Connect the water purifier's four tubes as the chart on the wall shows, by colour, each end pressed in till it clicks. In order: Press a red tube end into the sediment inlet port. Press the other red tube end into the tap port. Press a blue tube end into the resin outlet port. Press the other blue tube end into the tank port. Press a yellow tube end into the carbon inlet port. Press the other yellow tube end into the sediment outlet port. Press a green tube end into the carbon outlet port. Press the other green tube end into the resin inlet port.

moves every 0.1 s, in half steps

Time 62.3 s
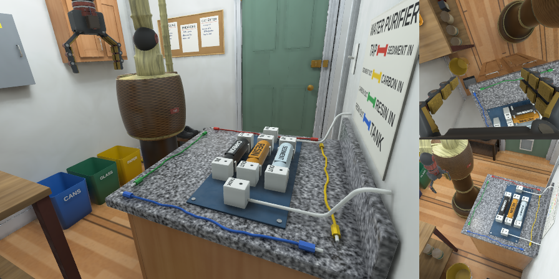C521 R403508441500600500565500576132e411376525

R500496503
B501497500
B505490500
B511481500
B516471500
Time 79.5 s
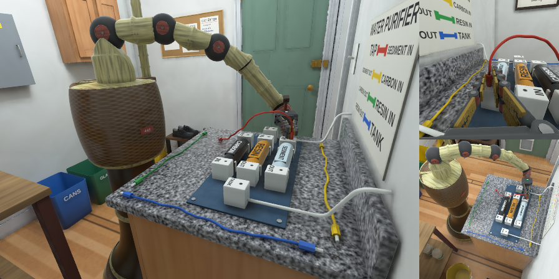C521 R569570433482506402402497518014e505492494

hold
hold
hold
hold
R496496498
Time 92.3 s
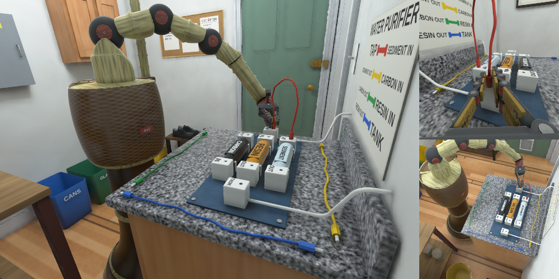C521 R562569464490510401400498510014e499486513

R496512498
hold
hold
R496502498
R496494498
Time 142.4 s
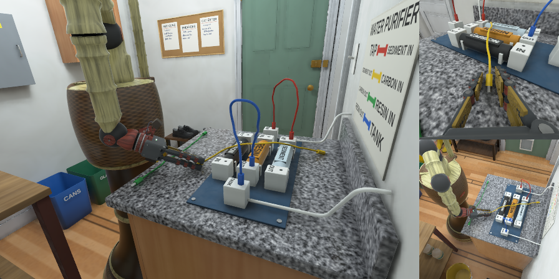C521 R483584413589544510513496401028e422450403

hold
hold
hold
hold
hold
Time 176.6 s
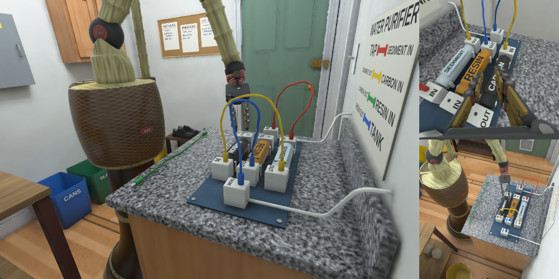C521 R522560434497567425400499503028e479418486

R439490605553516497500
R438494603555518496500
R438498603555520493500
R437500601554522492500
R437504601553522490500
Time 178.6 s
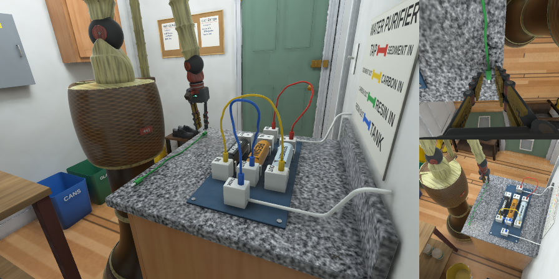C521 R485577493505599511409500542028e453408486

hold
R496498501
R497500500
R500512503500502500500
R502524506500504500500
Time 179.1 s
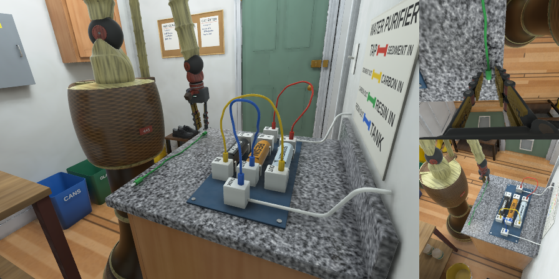C521 R485578494505599511409500542028e454409486

R501532504
R498530501
R494524499499500498500
R494518499
R497508500
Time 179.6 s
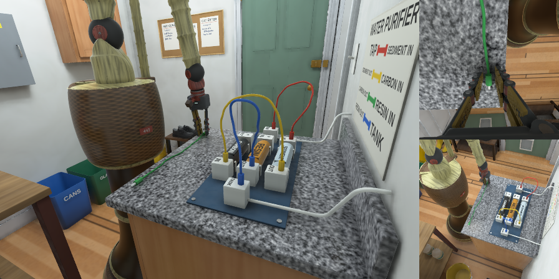C521 R486586494505599510410500543028e455416487

hold
R499500498500500500472
hold
hold
hold
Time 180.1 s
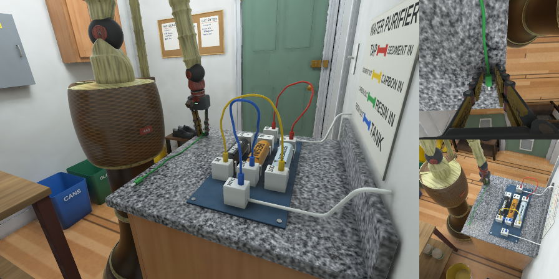C521 R486586494504599510410500543028e456416487

hold
hold
hold
hold
hold
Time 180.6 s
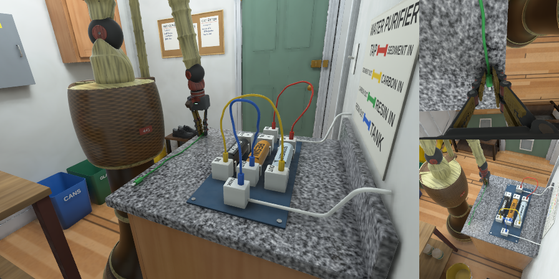C521 R485586494504599510410500544015e456416486

hold
hold
hold
hold
hold
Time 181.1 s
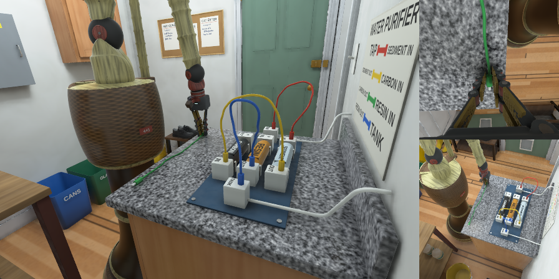C521 R486586494505599510410500543014e456416487

hold
hold
R496470498
R495444496
R495442496497500500500
R492462496495500504500
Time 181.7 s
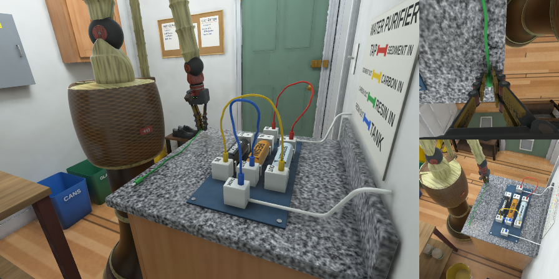C521 R486578493506599510410501544014e454409486

R495474496494500505500
R499474496494500505500
R498474497495500504500e532472509
R495472496494500502500
R492472496494500502500
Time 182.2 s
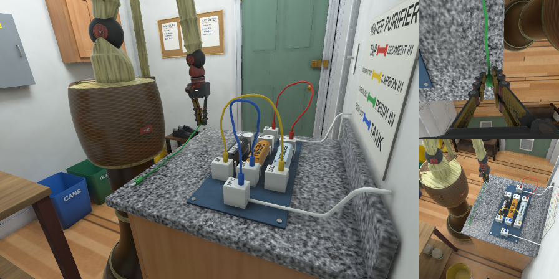C521 R486572493502600505410500544014e461400488

R494474495494500502500
R498474494495500504500
R496476498495500504500
R494478499492500506500e517482515
R496476495488500507500e492488519
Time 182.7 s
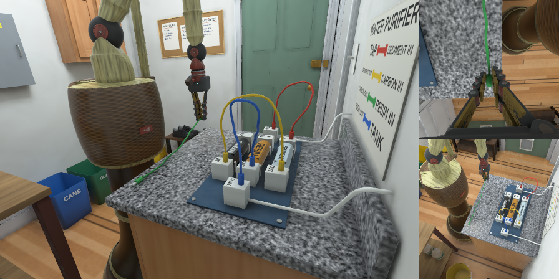C521 R485566492500600501410500543014e470393491

R497468487483500508500
R505460481479500506500
R505466484482500506500
R504472492485500507500
R504472492486500505500
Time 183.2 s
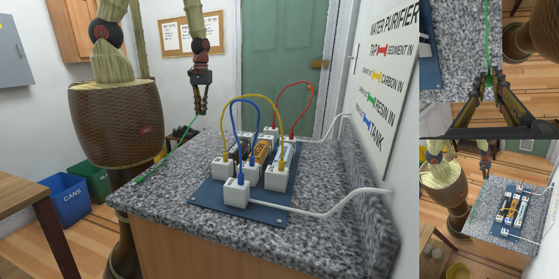C521 R486559489494599487410500543014e464389495

R506470488482500509500
R515456476468500517500
R529444465451500525500
R544446459442498527500
R550456454439496529500
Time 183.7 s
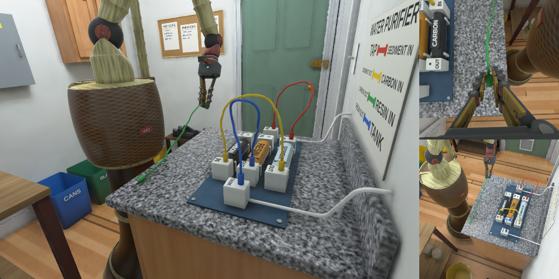C521 R492548482479588457410499543014e466391502

R556470447439496529500
R560480444439494526500
R565492440441494525500
R568500438443494524500
R571512435446492521500
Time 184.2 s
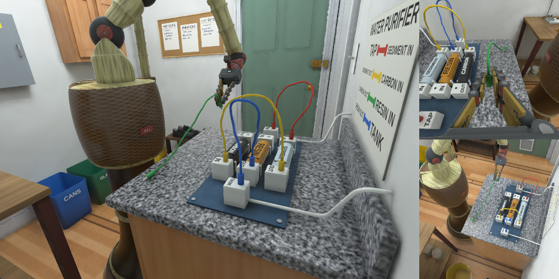C521 R510544468464549420409499540014e488417510

R576524435450492520500
R576536435456492518500
R573546437463492514500
R560552449476492508500
R540554464486494505500
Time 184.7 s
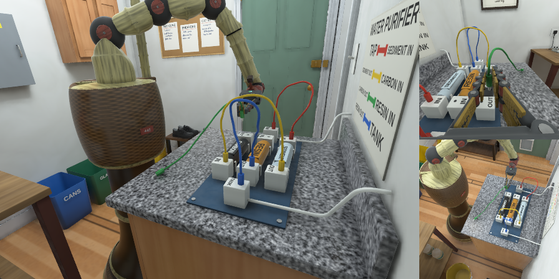C521 R530554453463513408407499537014e503453507

R521544479
R507534490
R499518496
hold
hold
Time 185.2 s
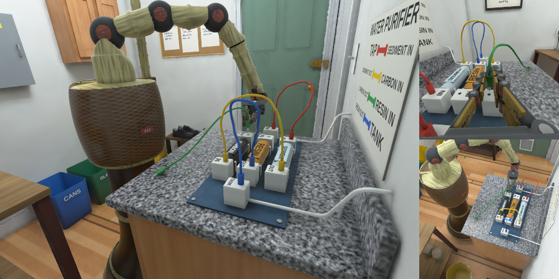C521 R533562450465511407406499535014e505463505

hold
hold
hold
hold
hold
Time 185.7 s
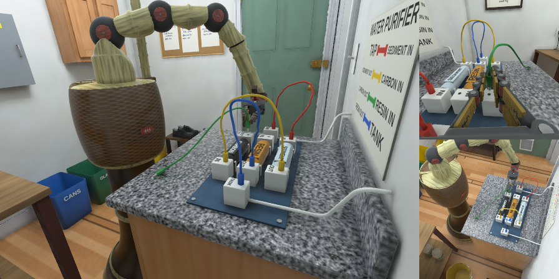C521 R533562450465511407406499535014e505463505

hold
R497496500
hold
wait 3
R499502498500500503500
R499506498501500504500
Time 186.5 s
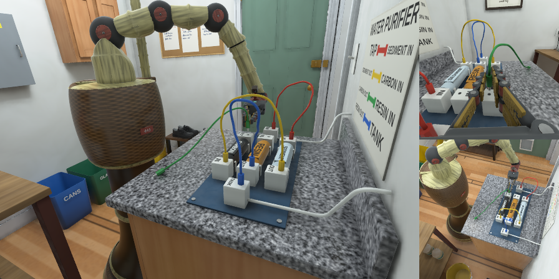C521 R534562450465511407406498535014e505463505

R498508497
R499504498
R497502500
hold
hold
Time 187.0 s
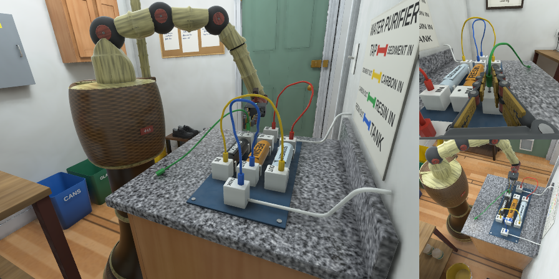C521 R534564450465511407406497535014e506466505

hold
R496500498
R496504498
R494506499
R496506501
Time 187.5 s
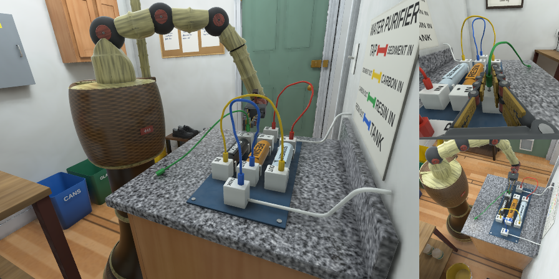C521 R534565450465510407406497535014e506467505

R497508500
R497508500
hold
R494502499
hold
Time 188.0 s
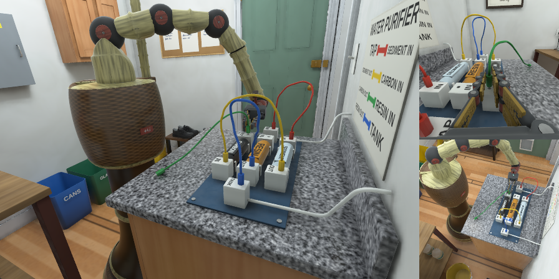C521 R534567450465510407406497535014e506469505

hold
R496504498
R496510498
R494514499
R494518499
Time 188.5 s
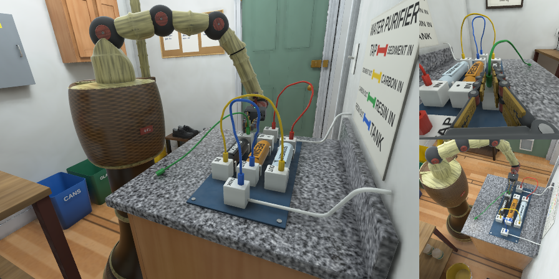C521 R534569450465510407406498535014e506471505

R496518498
R496514498
hold
hold
hold
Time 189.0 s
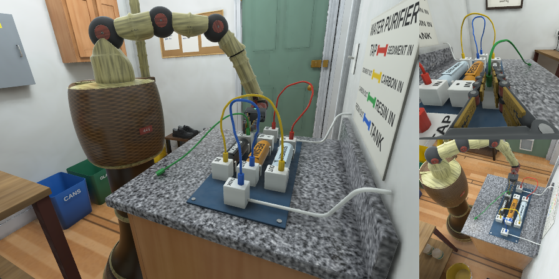C521 R534569450465508407406497535014e506473505

R496504498
R496494498
hold
R494492499
hold
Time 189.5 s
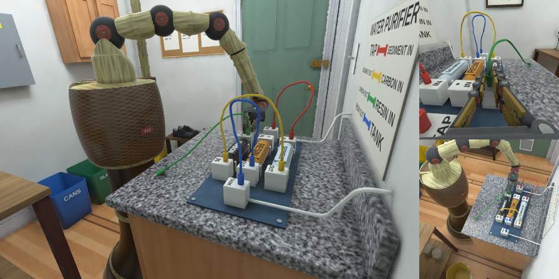C521 R534569450465510407406497535014e506471505

hold
hold
hold
hold
R496496501500500500510
R497496500500500500514
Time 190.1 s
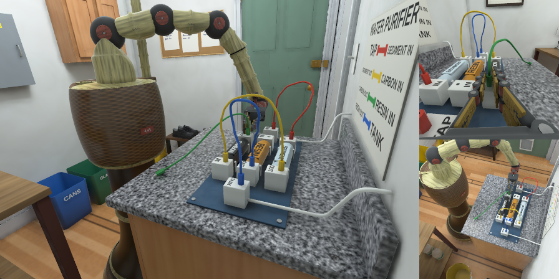C521 R534569450465511407406497535014e506470505

R497498500
hold
hold
hold
hold
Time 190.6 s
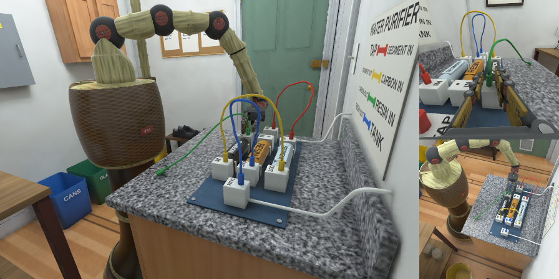C521 R534569450465511407406497535028e506470505

hold
hold
R503496520
R506494541
R491482554503500498500
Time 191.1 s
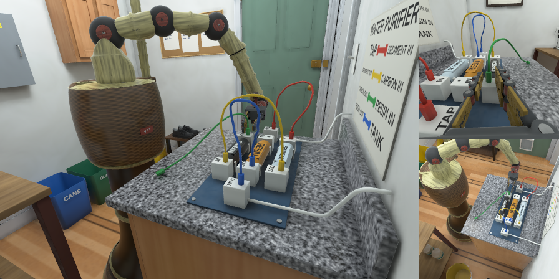C521 R535569455465511407406497535028e505471508

R464470552509500496500
R429464532520500493500
R398470505529502488500
R384474480535506486500
R386480469536510485500
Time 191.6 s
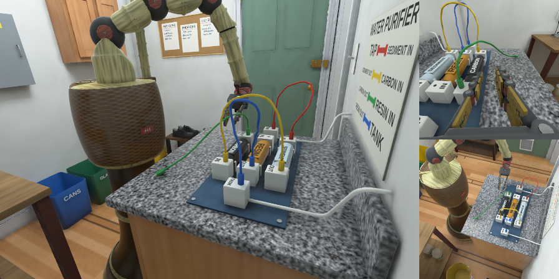C521 R514562458467534412406498535028e499445511

R396484463535524483500
R407488460533540484500
R423488458528554484500
R433490458523562485500
R441492459519564483500
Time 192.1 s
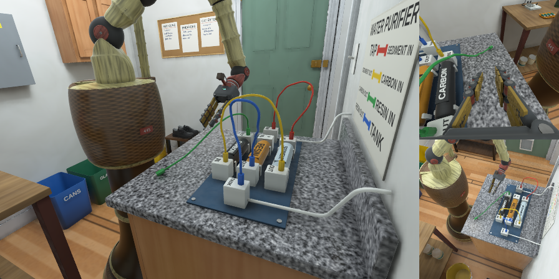C521 R493560448445559441427499568028e493423491

R444494460517566482500
R445494461514566482500
R451494462511566481500
R455494464507566482500
R456494463504568482500
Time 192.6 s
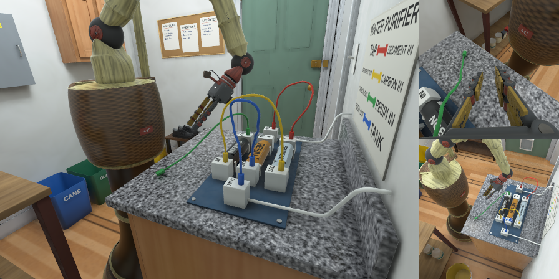C521 R481560439434573485477499597028e485414463

R458496464503568480500
R458498464501570482500
R458498464497570482500
R458498464495570484500
R460498465494572482500
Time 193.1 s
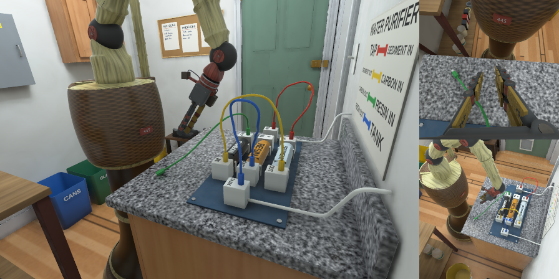C521 R471560429450584522539500592028e470407441

R460498465492574483500
R460500465489576486500
R460500468489578489500
R463502468486580491500
R463502468484582492500
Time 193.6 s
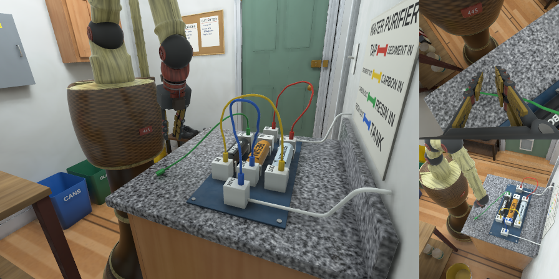C521 R462561420482591537589500545028e450401426

R464504467482584493500
R467504467482584496500
R469506469483586501500
R471508469484586502500
R474512469484588505500
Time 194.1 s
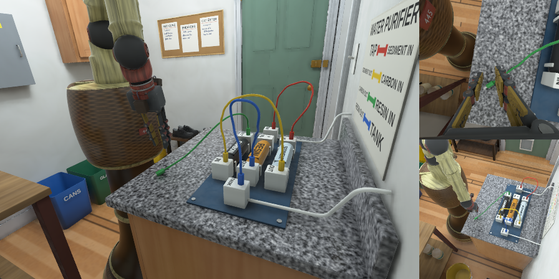C521 R455563412507596528597500477028e434397421

R479514469485588507500
R481518469487590510500
R486524468490588510500
R494532472492576509500
R500540477495558506500e519534475
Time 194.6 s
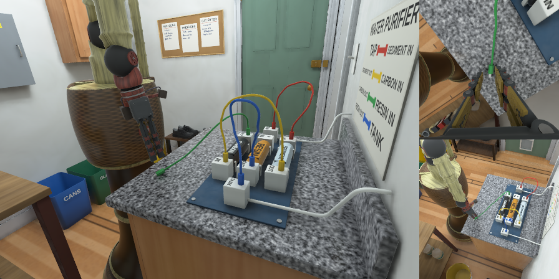C521 R451570403513599508549501413028e430399419

R506538488497532502500e523534475
R508532497497512500500
R504518502
hold
hold
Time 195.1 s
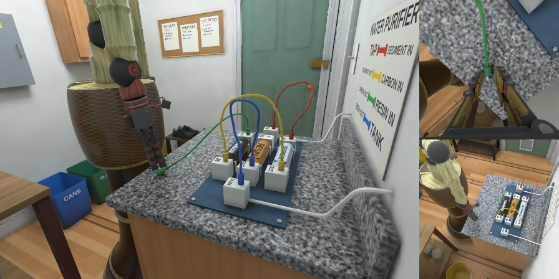C521 R452576402513599506540500408028e433405416

R500496503500500500500
hold
hold
hold
hold
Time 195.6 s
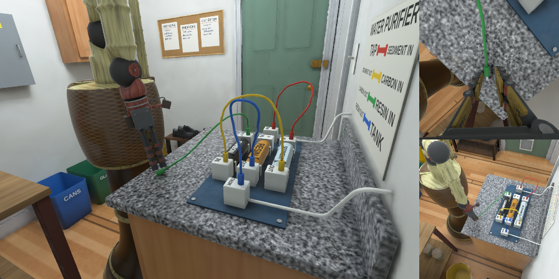C521 R452576402513599506540500408028e433405416

R499498506
R500498507
R499498506
hold
hold
R503514510
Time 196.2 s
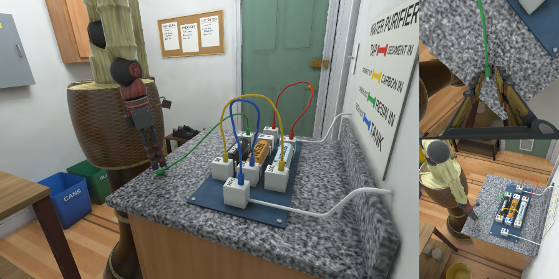C521 R452576402513599506540500408028e433405416

R508528517500502500500
R509536516
R512530509
R509522506
R505514504
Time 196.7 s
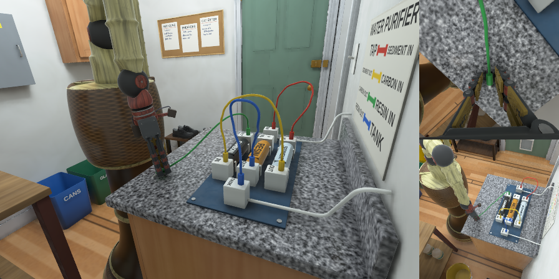C521 R455584405513599506539500408028e436413416

R501506504
hold
hold
R498498501500500500472
hold
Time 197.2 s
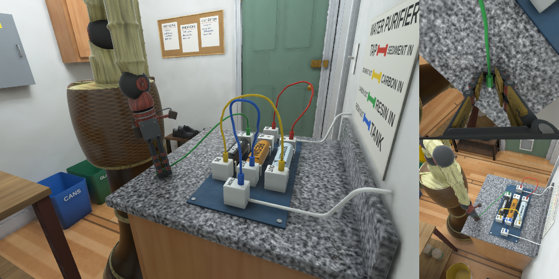C521 R455585405513599506539500408028e436414417

hold
hold
hold
hold
hold
hold
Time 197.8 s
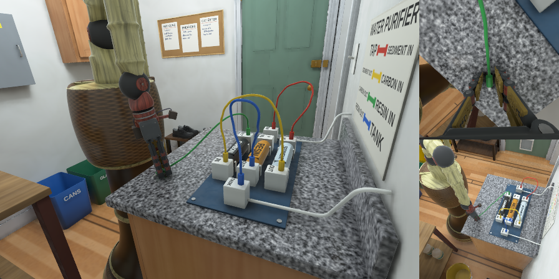C521 R455586405513599506539500408025e436414416

hold
hold
hold
hold
hold
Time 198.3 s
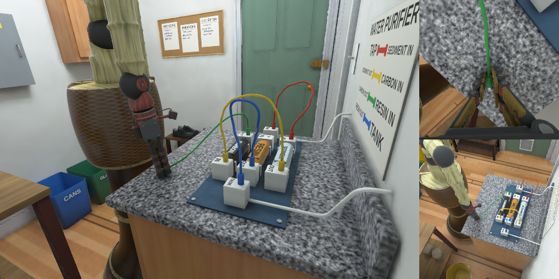C521 R455586405513599506539500408014e437414416

hold
hold
hold
R501468504500500497500
R508438507504500492500
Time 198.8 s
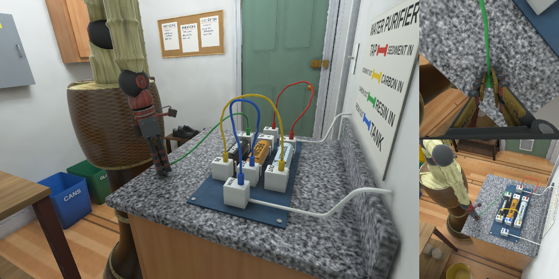C521 R456582405515599506539500408014e436413417

R530414513511500474500
R550412522518500458500
R566420527523500445500
R576434530527500439500
R586448530527500437500
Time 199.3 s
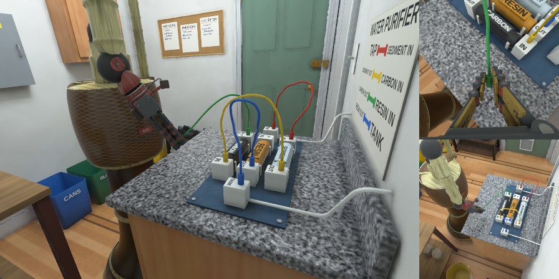C521 R471563411552583522539500408014e425404421

R593456530525500438500
R598464533524500436500
R603466539524500439500
R608470543523500442500
R612474545522500446500
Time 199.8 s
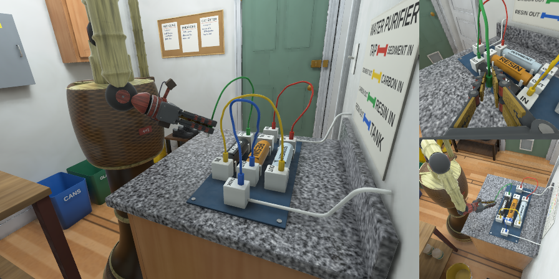C521 R497554420583541536540500408014e430421413

R616478547518500454500
R620482549513500465500
R623486549507500480500
R623490549503500490500
R620500549
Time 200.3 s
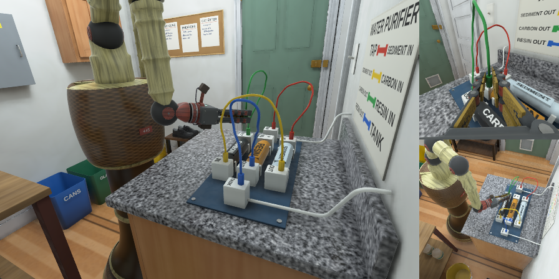C521 R529552431590520540541499409014e451435418

R615512545500498497500
R594528537
R568538526
R535540513
R512534506
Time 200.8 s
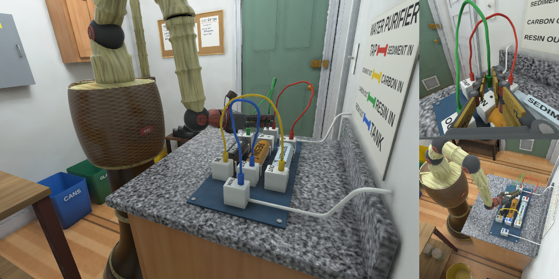C521 R548559438589519541542499409014e466444426

R500518503
R497504502
hold
hold
hold
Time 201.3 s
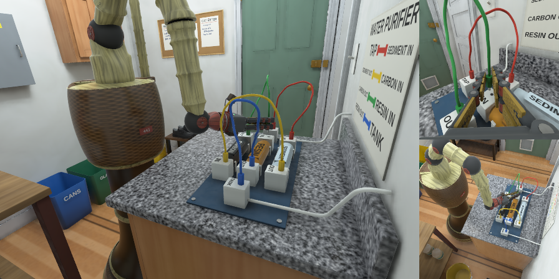C521 R548562439589519541542499409014e468447426

R497498500
R496498498
R495498496
hold
hold
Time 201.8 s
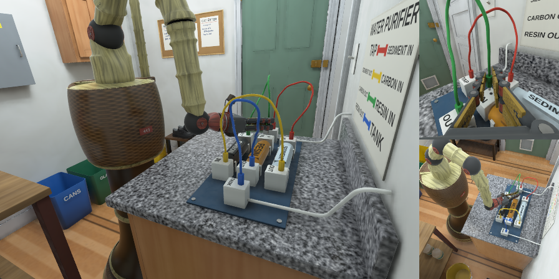C521 R548562438589519541542499409014e467447426

hold
hold
hold
R500500497497500500500
R501506494
R500508497
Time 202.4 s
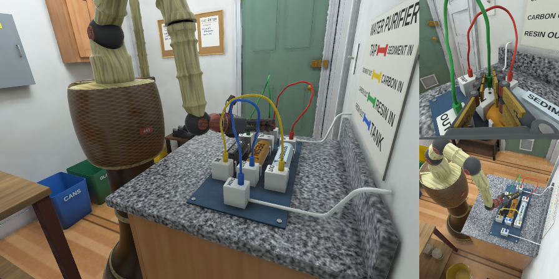C521 R549564438589520541542498409014e468448426

R497506500
R497500500
hold
hold
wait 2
R497494500
